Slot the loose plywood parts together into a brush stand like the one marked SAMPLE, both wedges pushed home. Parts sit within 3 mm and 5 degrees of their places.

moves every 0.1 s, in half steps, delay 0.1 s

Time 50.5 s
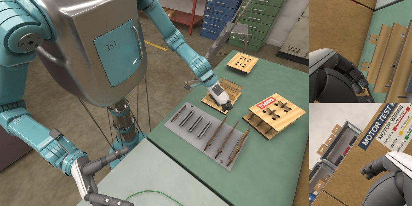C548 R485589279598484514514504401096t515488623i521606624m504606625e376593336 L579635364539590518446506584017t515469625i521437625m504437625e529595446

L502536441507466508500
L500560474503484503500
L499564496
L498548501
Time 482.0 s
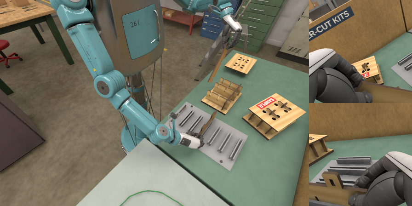C548 R553661343554560559573501432003t516538624i521555626m505556626e459595365 L594595432487595473430511571001t515462624i520446625m504447625e562575528

Rt500499500i500502500m500502500
Rt500498500i500503500m500503500
Rt500492500i500508500m500508500
Ri500508500
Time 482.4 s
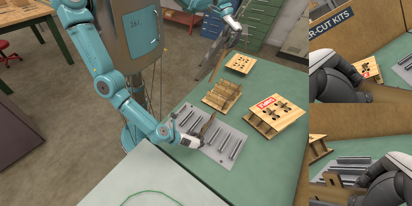C548 R553661344554560559573502432008t516536625i521558626m505559626e459596365 L594595432487595473430511571000t516462624i520446625m504448625e562575528

hold
hold
Rm499501499
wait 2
Rt499499500
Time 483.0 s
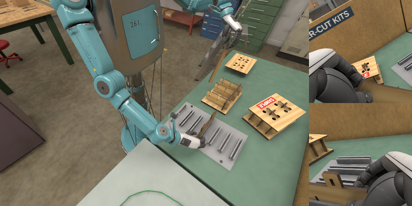C548 R553661344554560559573502432021t516529624i521565626m504565625e459595365 L594595432487595473430511571000t516462624i520446625m504448625e562575528

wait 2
R495494494 L493502495
R489488488 L484506488497500500500
R481480479 L469512477492502499500
R475470472 L457518469489502499500
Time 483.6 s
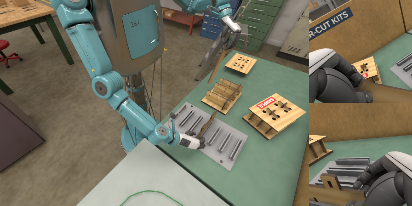C548 R552660342554560559573502432022t515528624i521565626m504566625e457596365 L592595430487595472430511570000t516462624i520446625m504448625e562576527

R472456471 L447520461487502498500
R473444473e438494464 L443522457487504498500
R477428475 L442524455486504499500
R479416479500500500500 L442524455486504499500
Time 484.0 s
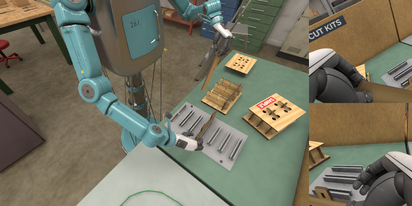C548 R546649336554561559573502432022t515528624i521565626m504566625e446596359 L580600421488592463432519571000t516462624i520446625m504448625e556584524

R474418480497500503500 L442524458486502499500
R466428477495502507500 L442524458486502499500
R454444469492504512500 L440524457486504499500
R443458465488506516500 L442524455487504498500
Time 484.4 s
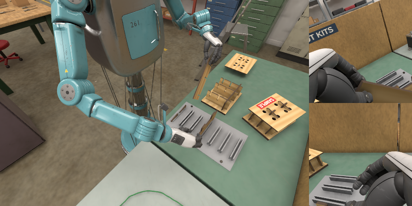C548 R540633331552565556572502431022t515528624i521565626m504566625e433591350 L568605412487588454433527570000t516462624i520446625m504448625e547593519

R434468462483508520500 L443526457487502498500
R432474459482508522500 L446528460486502499500t501481492i500512495
R430478460482508522500 L455534468489502499500
R430478460482508522500 L470544478492502499500
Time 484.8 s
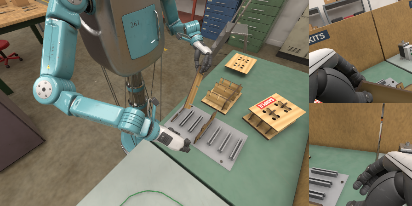C548 R525627322544578544568503426022t515528624i521565626m504566625e421583344 L556611402487584446435534568000t516462624i521446625m504448625e535601514

R430478460480508523500 L485552489i499510496
R432478459480506523500 L495556497
R432478459480506523500 L500546500
R432478459482508522500 L500532500
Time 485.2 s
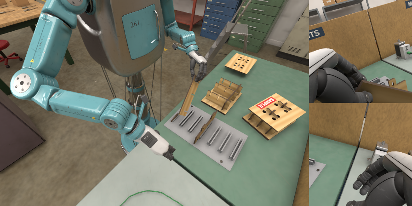C548 R510623313533590529563503422022t515528624i521565626m504566625e411576341 L553622400487582444436536568000t516462624i522446625m504448625e528603513

R430478460482508522500 L500522500
R431480462482508524500 L500516500
R440482465483506520500 L500510500
R449484470486506518500
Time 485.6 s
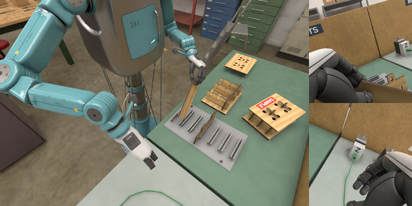C548 R495619304519597515558501418022t515528624i521565626m504566625e403567339 L553626400487582444436536568000t516462624i522446625m504448625e527603514

R464488478489504512500
R478494487494502508500
R490498495
hold
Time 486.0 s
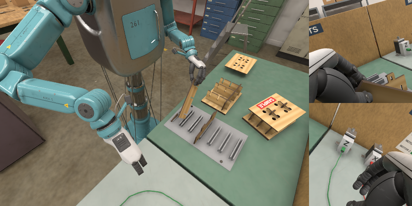C548 R488617299512599508556500417022t515528624i521565626m504566625e399562338 L553626400487582444436536568000t516462624i522446625m504448625e527603514

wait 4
L501500501
hold
L501500501
hold
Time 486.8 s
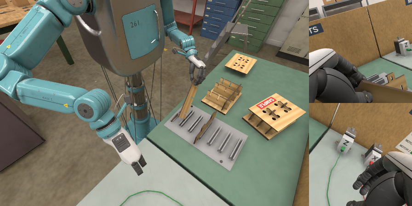C548 R488617299512599508556500417022t515528624i521565626m504566625e399562338 L554626400487582444436536568000t516462624i522446625m504448625e527603514

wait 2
L501502499
L504504496
L504504496
L501504499
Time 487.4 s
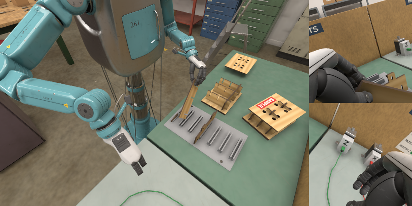C548 R488617299512599508556500417022t515528624i521565626m504566625e399562338 L554627400487582444436536568000t516462624i522446625m504448625e528603514

L500506500
L499506501
L497504503
L496502504
